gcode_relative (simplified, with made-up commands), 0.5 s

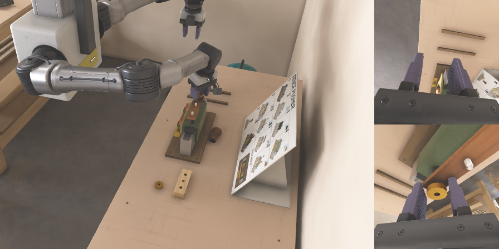R 525 31 160, -11 9 -99, -62 -78 0, 38. L 420 320 248, 0 0 -100, 100 -1 0, 42. Base. Camera 715 -1164 989, -15 76 -63, 97 24 6

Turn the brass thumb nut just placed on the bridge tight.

T1 G91 G1 X0.5 Y-1.2 Z-0.9 A-4.1 B-5.6 C22.8 S37.7
